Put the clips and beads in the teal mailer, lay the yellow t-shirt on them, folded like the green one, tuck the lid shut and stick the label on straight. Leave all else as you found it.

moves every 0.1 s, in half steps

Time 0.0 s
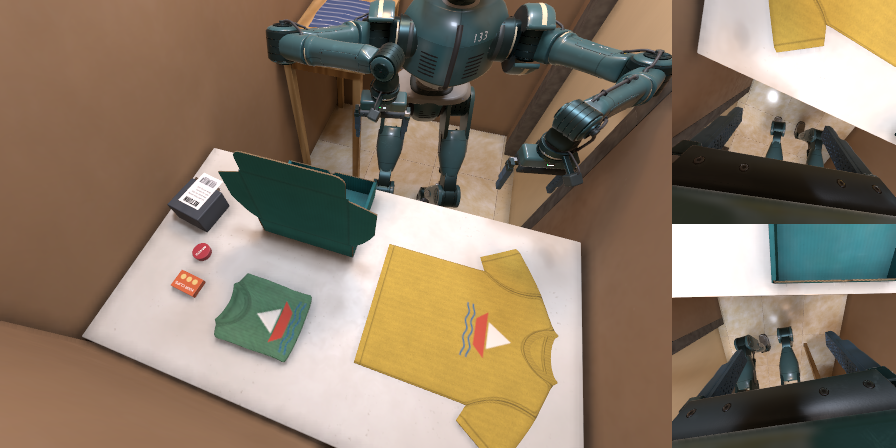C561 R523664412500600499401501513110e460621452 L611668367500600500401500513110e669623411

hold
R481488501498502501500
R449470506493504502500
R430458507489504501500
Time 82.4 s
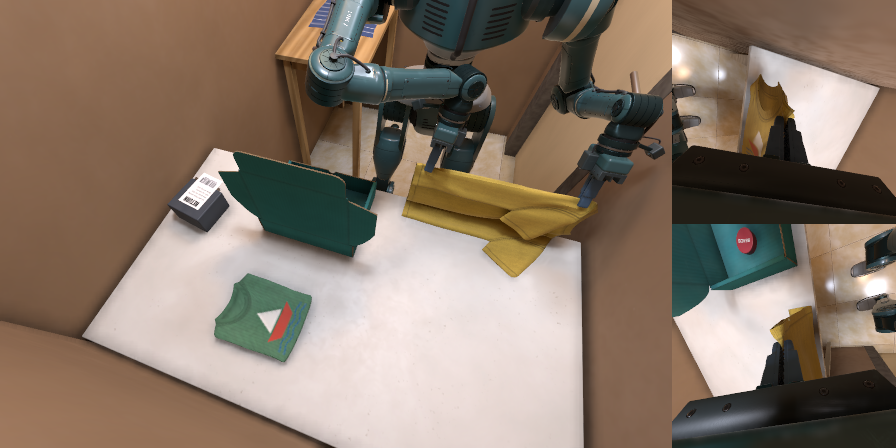C561 R552664380478592469531537588003e492598385 L638664351490588453470452417003e659658438

R506514518516500494500 L507514522509502498500
R507518520520502493500 L510516525511502497500
R506518516522502493500 L507516520513500497500
R500514498520500493500 L500514500514500495500
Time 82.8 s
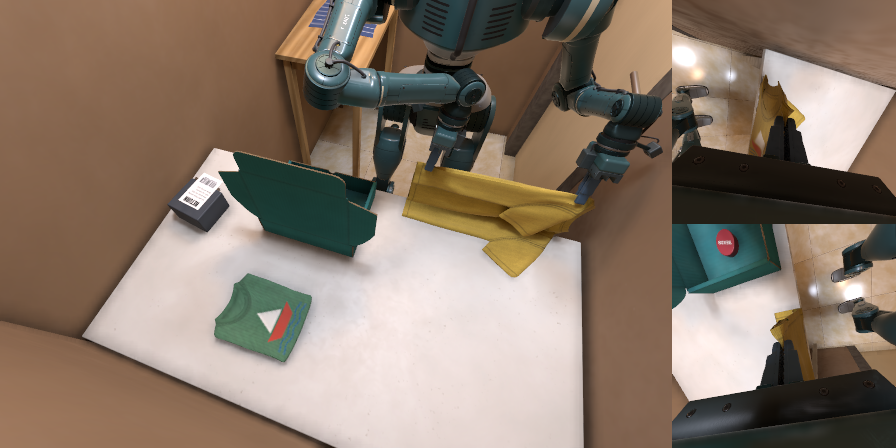C561 R554667384482597482533523591003e490601386 L640668356491592461469460414003e660657440

R492510482517500492500 L493508480512500495500
R490506475514500493500 L489504472511500497500e511496447
R491504477511500497500 L490504475509500498500e520488454
R491502477511500497500 L490504475509500498500e526484453
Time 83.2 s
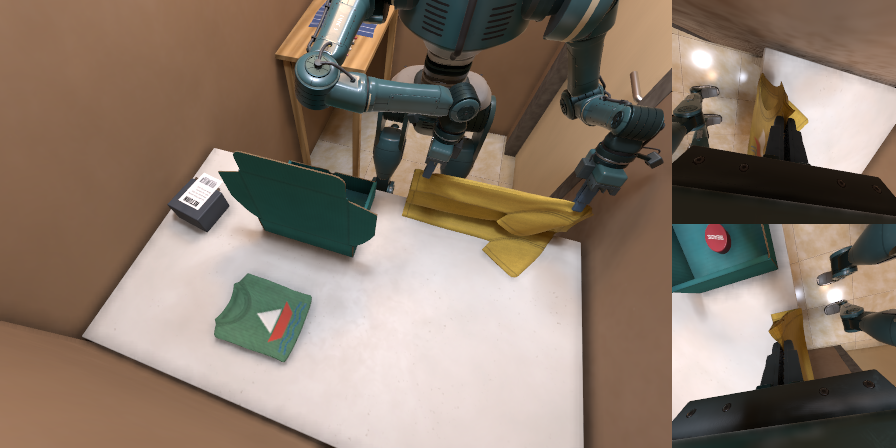C561 R552669379486599493534511593003e485602388 L638669351494595468468468411003e663656430

R492504475511500497500 L490504473509500496500e527480449
R489508472511500497500 L489506470509502496500e527476449
R489510472511500497500 L489508470509502498500e525476453
R492510475509500496500 L490508475507500498500e515482458
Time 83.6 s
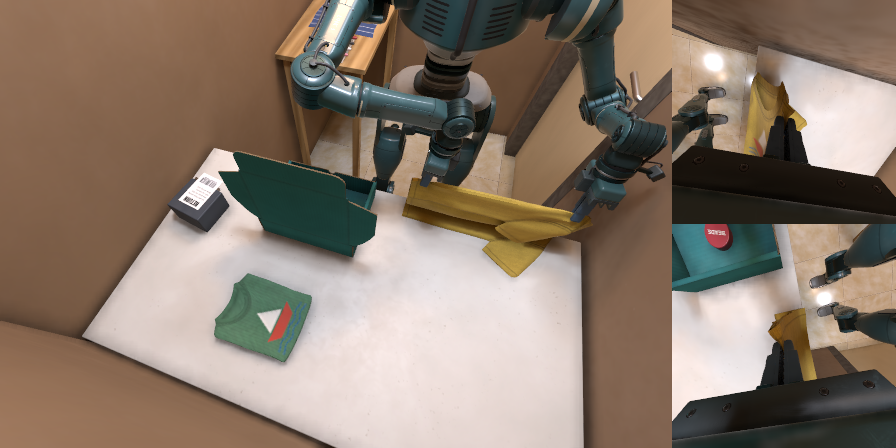C561 R550670374489599502534502594003e483603389 L636671345496597475467476409003e668651419

R493510478509500496500 L493508480507500498500e509484463
R491510477509500496500 L491508479507500498500e510482461
R491510477509500496500 L492508475507500498500e510478459
R493506486507500498500 L494506484505500497500e505486472
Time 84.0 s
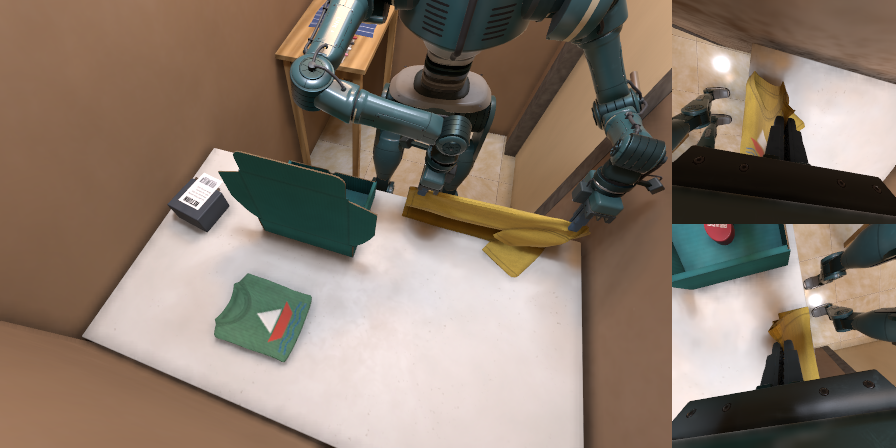C561 R548673368492599509534494594003e483604389 L634673340499598481467481408003e671647410

hold
hold
hold
hold
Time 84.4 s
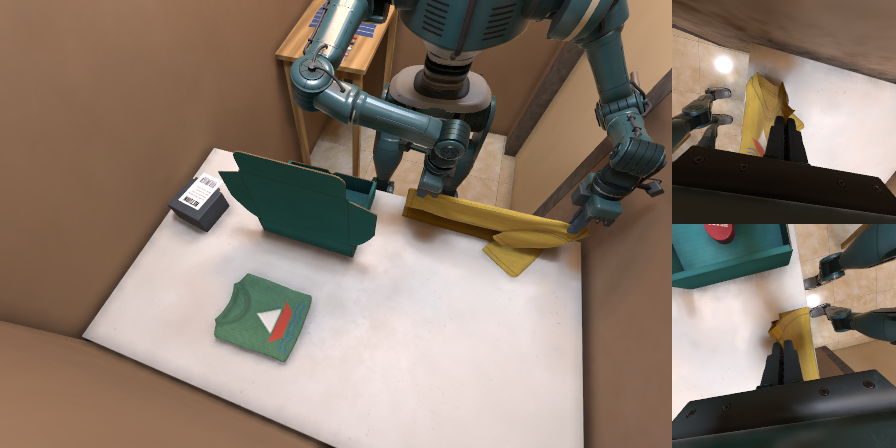C561 R548673368493599510534493594003e483605389 L634673339499598481467482407003e671647409

hold
hold
hold
hold
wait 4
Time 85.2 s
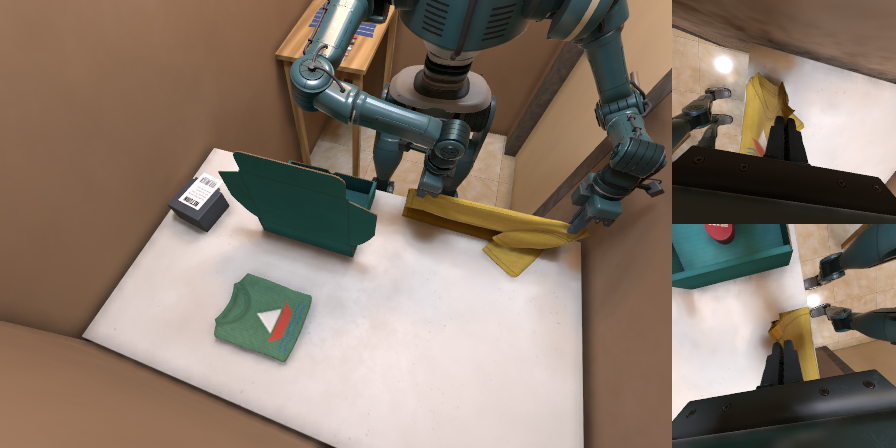C561 R548673368492599510534493594003e483605389 L634673339499598481467482407003e671647409

R498508493502500499500 L498510493502500500500
R495518486504500499500 L495518486504500499500
R494526482507500498500 L494524484504500499500
R494528482507500498500 L494526484504500499500
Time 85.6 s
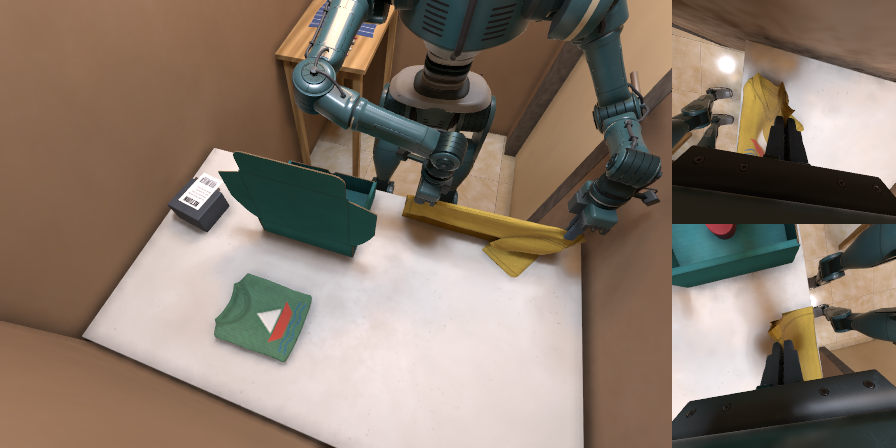C561 R547677365494599514534489593003e484606390 L633677336499599484467485407003e669647407

R496524484507500498500 L494524484504500499500
R495520486 L494522484502502499500
R493520486504500499500 L495520486502502499500
R493522486505500497500 L493522486502500499500
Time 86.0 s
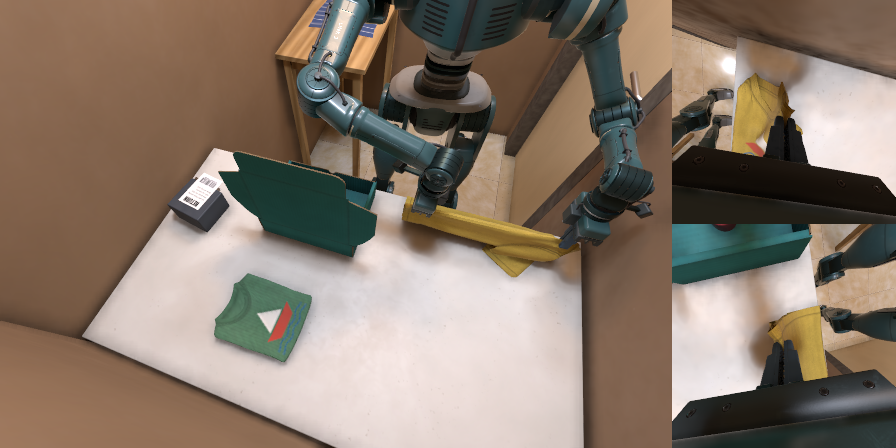C561 R545682362495598518534485593003e486609390 L632682333500599487466488407003e666648404

R494524482507500498500 L492524483504500499500
R494526482507500498500 L494526484505500497500
R496524484507500498500 L494524484
R494520484 L493522486504500499500
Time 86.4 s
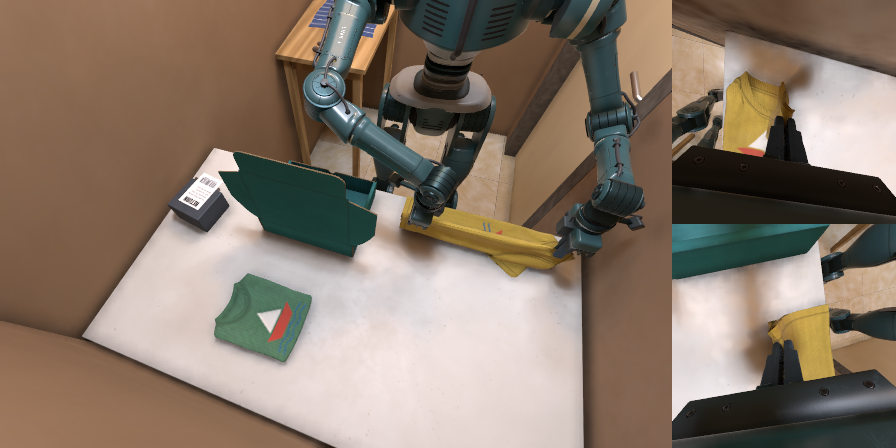C561 R544687358497597522533480592003e488612390 L630687330502599490466491406003e663649401

R495520486502500499500 L495518486506500500500
R495522486502500499500 L495520486507500498500
R494524484504500499500 L494524484507500496500
R492524482 L492526482509500496500
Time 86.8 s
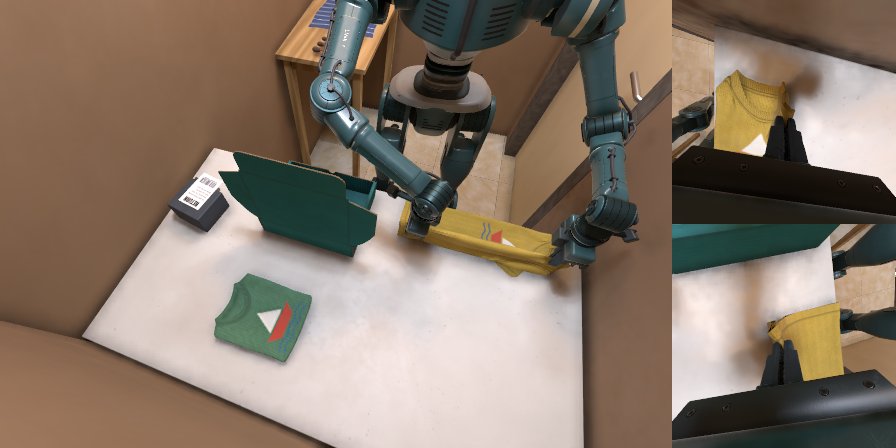C561 R543692354498597525533477592003e491615389 L629692326504600495466497406003e659649397

R494524484502500499500 L494522484509500496500
R495522486502500499500 L493520486509500496500
R495520486502500499500 L495520486507502498500
R496520484 L495520486507502498500
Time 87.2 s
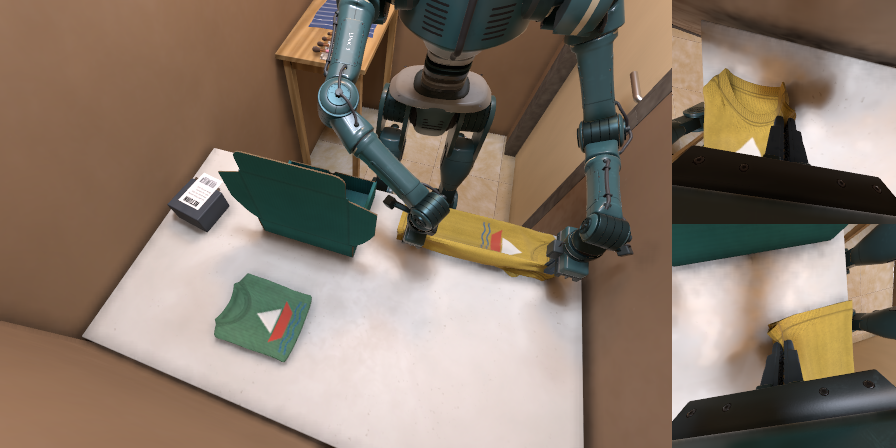C561 R542696351498596526533476591003e495617389 L628696323505600501466503406003e654648391

R494524484502500499500 L493522486509500496500
R494526484504500499500 L492524482509500496500
R494524484 L492524483509500496500
R495520486502500500500 L495520486507500498500
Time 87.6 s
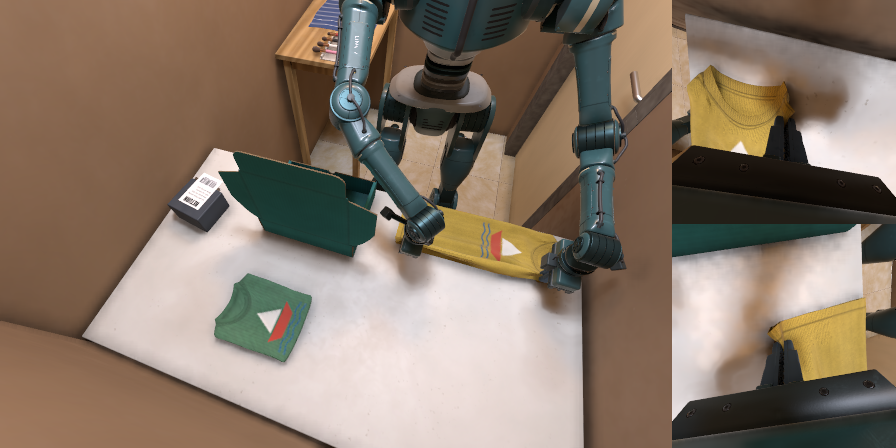C561 R541702347499596529533473590003e501620389 L627702319508599509466512407003e647647385

R498512491 L498512493
hold
R500500500 L500500500
hold
